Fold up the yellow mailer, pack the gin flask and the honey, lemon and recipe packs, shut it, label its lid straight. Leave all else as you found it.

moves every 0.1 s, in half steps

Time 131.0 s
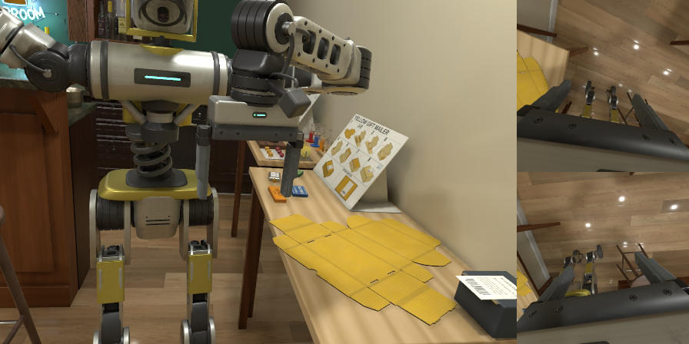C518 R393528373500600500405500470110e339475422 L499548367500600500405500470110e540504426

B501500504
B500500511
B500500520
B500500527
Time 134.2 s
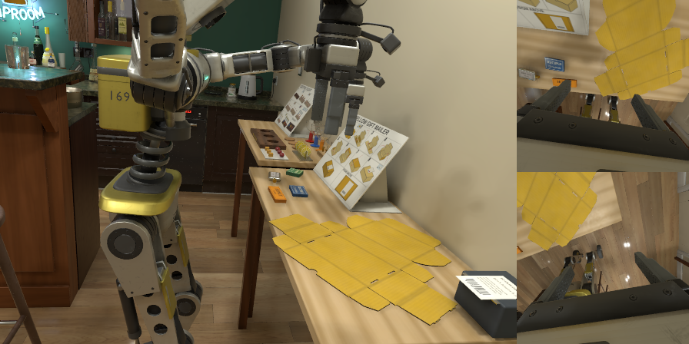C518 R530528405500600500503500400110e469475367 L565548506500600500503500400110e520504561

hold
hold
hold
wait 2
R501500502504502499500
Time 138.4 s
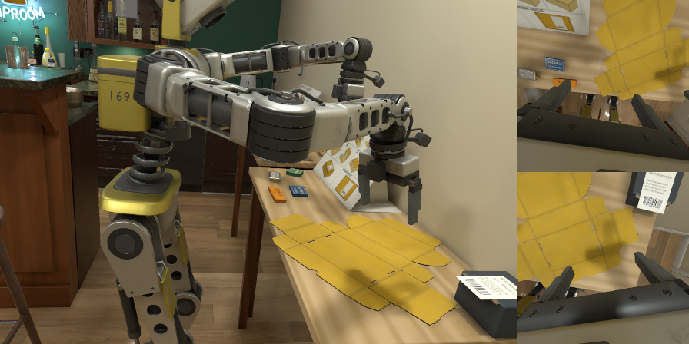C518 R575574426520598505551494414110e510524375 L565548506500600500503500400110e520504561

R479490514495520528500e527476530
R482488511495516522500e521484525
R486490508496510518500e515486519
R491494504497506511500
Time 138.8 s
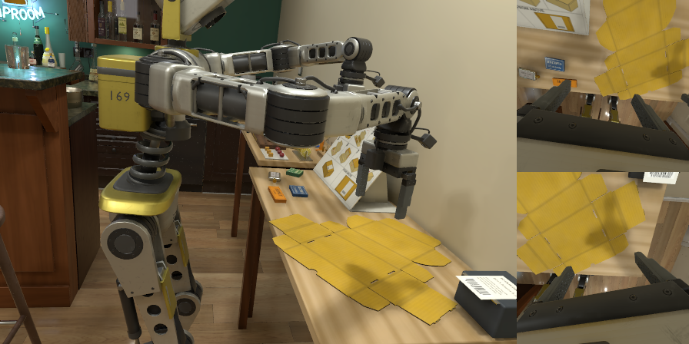C518 R571571428502600501541500409110e515520380 L565548506500600500503500400110e520504561

R495496503499504504500
hold
hold
hold
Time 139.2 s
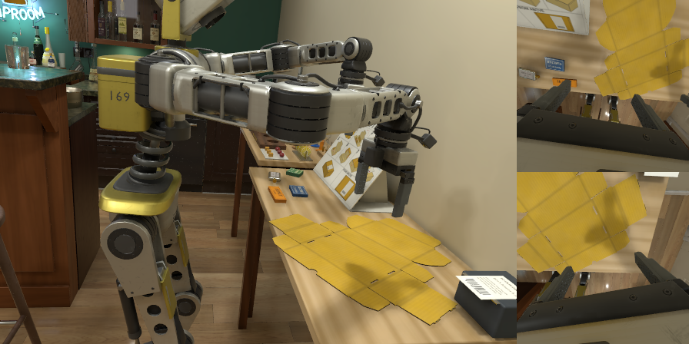C518 R570571429500600500540500408110e516519381 L565548506500600500503500400110e520504561

R509514504500496500460 L507524488498494499460
R517530510500494500460 L513550472495486497460
R527548518501490502460 L522576457491476498460
R533558522500486500460 L528590449486468495460
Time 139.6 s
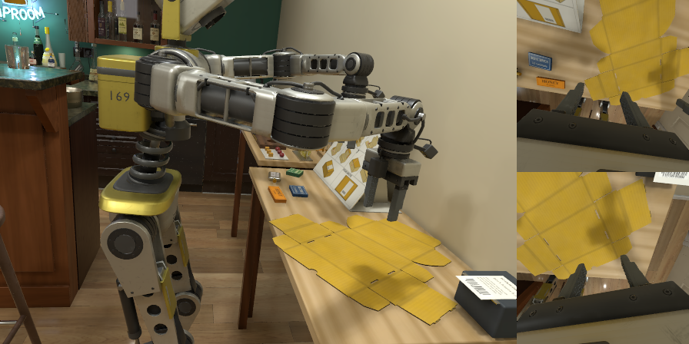C518 R573577431500600500544500410063e518522385 L567557501501600497513496401066e522509559

R535562524500484500460 L529596447484462494460
R533562522500482500466 L527594447483458492465e509548479
R528564520500482500500 L527594447481456492500
R525568516499484498500 L528596449482458494500
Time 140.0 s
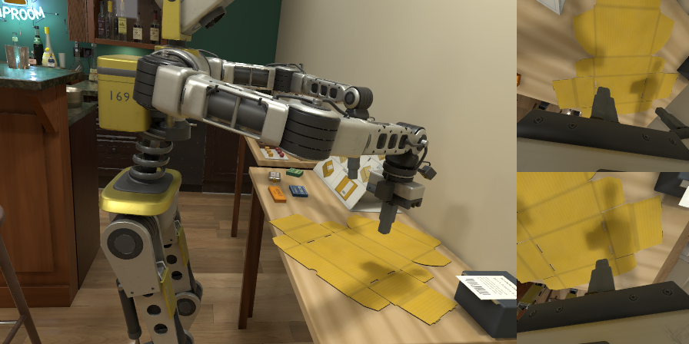C518 R581592436499600500556501417000e522528394 L574580488509598485545482412000e524521553

R520570511499486498500 L526602456484462494500
R513570509500488500500 L523606461488468493500
R508562506500492500500e505524526 L516598473493480496500e498546469
R505552505 L509582485
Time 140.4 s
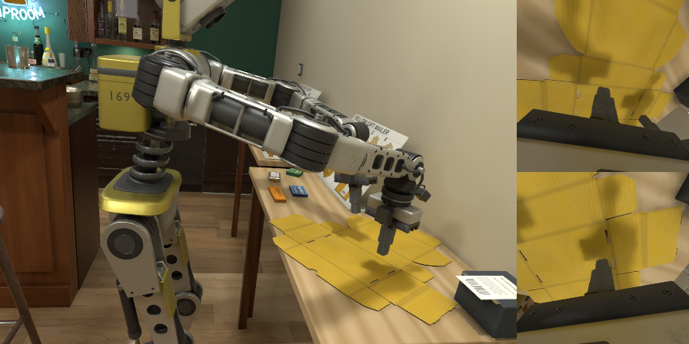C518 R583605438499600500562501422000e524535400 L578600481515597480560475424000e524533546

R502538501 L505562495
R500530500 L499548498
R500520500 L500534500
R500512500 L500522500
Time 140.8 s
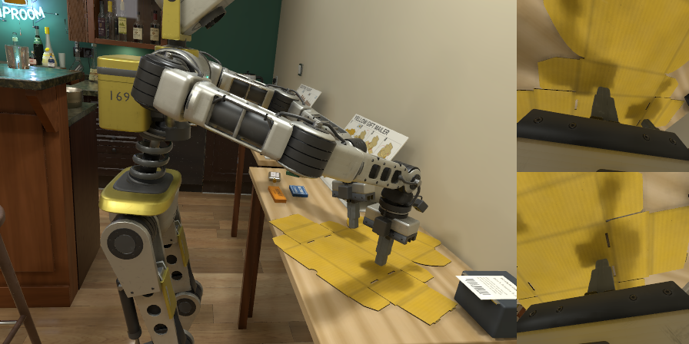C518 R584612438499600500562500422000e524538403 L578611480516597480560475424000e523539543

R500506500 L500510500
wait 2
L500500500
R500502500 L500502500
R502516501 L502516501
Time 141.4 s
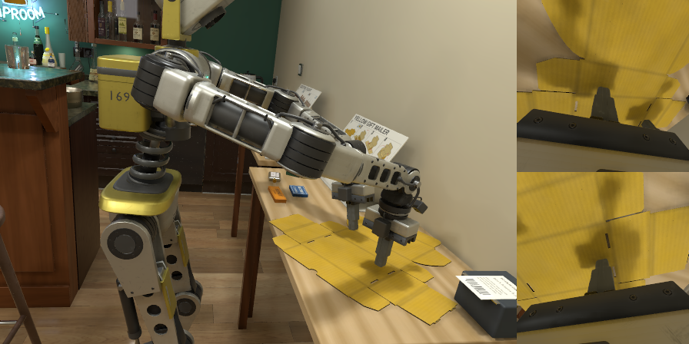C518 R584613438499600500562500422000e524539403 L578612480516597480560475424000e523539543

R503530503 L502530501
R501534502 L501534502
R500526500 L501528502
R500514500 L500516500
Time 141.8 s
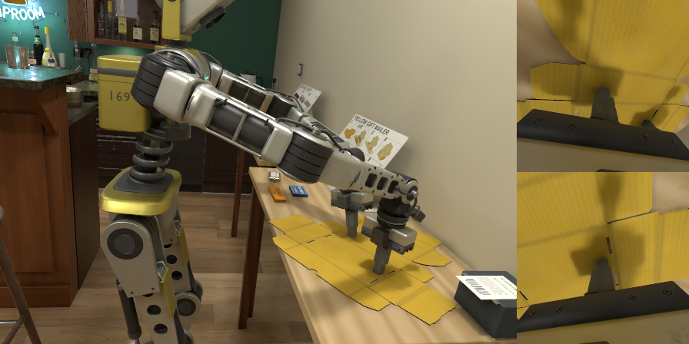C518 R584618438499600500562501422000e524542406 L578618481516597480560474424000e522543541

hold
hold
R492510500500504500500 L499508502500504500500
R482510503500510500500 L497508505498510501500
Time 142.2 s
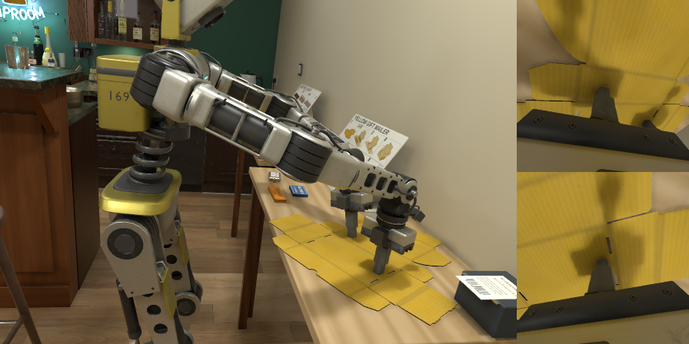C518 R584618438500600500561500421000e523542405 L578618481516597480559474423000e522543541

R467510507501518502500 L496508509500518500500
R453510510501524502500 L493508514500524500500
R443510513501528502500e488498462 L490508517501528502500
R440510516499532502500 L490508517502530501500
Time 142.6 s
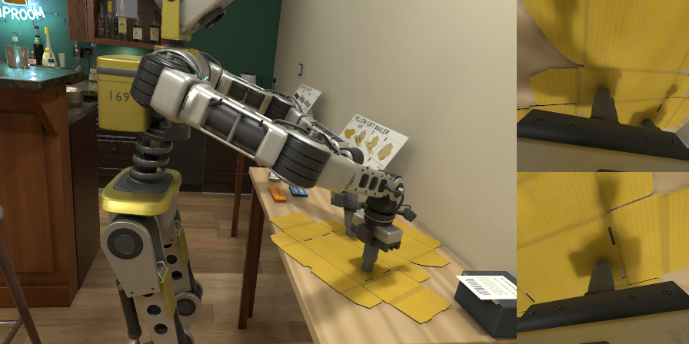C518 R576618440501600500548500412000e521541398 L577618482513596476546473415000e521544544

R445510519499532502500 L498510517502532501500
R454510521501532502500 L507510517501534502500
R462510522503530503500 L513510517500530500500
R471510522501528504500 L516508514502526499500
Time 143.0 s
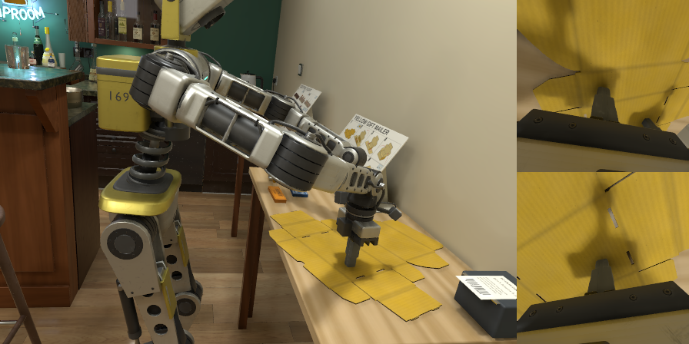C518 R567618444501600500526499403000e519542394 L578618485507596474525473407000e521544543

R476510519501520504500 L513510511502520499500
R481510513501514502500 L508510508502514499500
L506508507502508499500
hold
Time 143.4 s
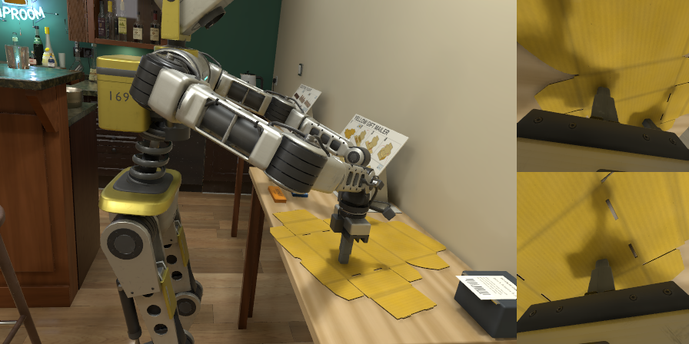C518 R564618447501600500515500401000e519542394 L579618486504596474514474405000e521545541

hold
hold
R507486496
R524466488501496498500
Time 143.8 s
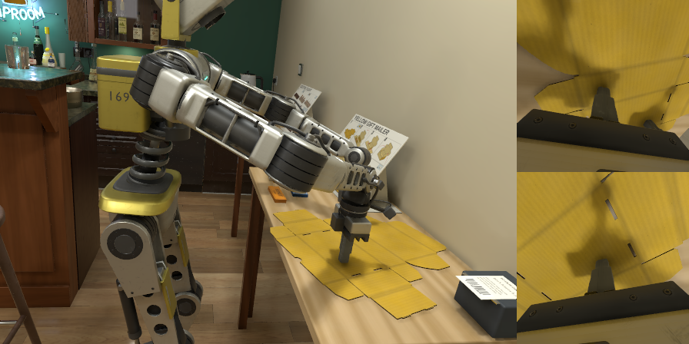C518 R565616446501600500516500401000e519542394 L580618486504597474514474405000e521545541

R563464471506488484500
R595480458509476473500e495484483
R609490452511470464500e493492481
R612492454513468462500e490502484 L501508502500500500500
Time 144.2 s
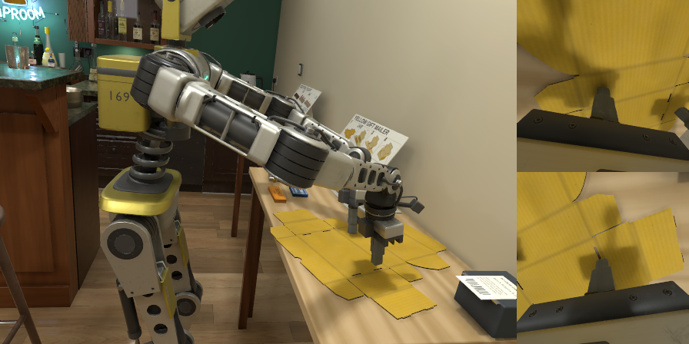C518 R585612437521597509533502406000e519539391 L580618486504597474514474405000e521544541

R611494452513470463500e495508495
R608498453510476468500
R580516464506486482500
R544534480
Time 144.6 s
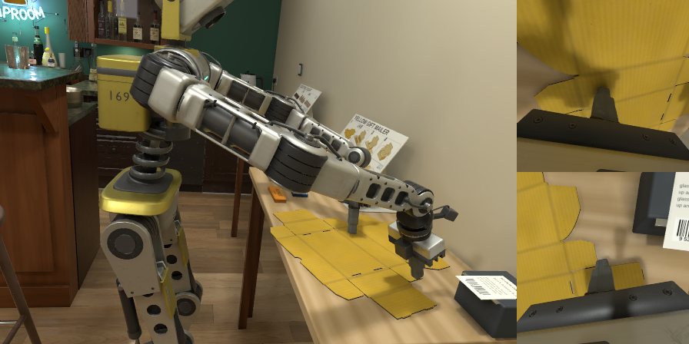C518 R604614428535592519547500412000e519542394 L580618486504596474514474405000e521545541

R519538493
R503530497
R486518493500504500500
R474506488499508502500
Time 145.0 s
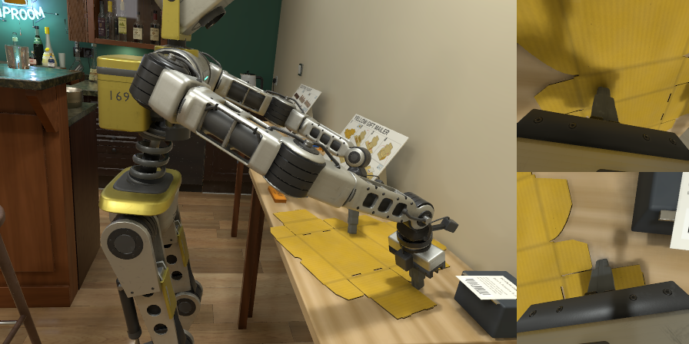C518 R603618427536591518545500411000e519545396 L580618486504596474514474405000e521545541

R465504484496512507500
R459506484493518514500
R455506487492520519500
R453506488491522521500
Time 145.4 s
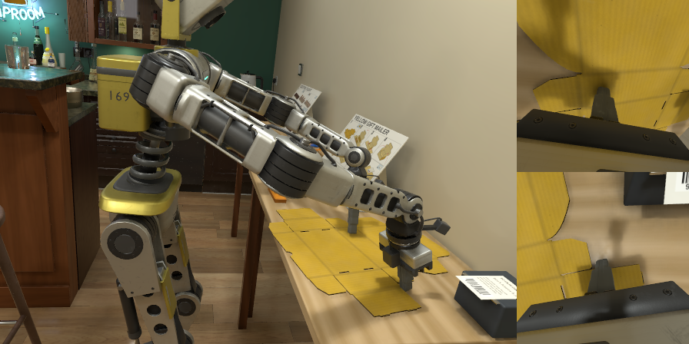C518 R596618425530595511535500406000e517543390 L580618486504596474514474405000e521544541

R454506489494522522500
R454506491495520522500
R459506494497518519500e501490496
R466506497496514516500
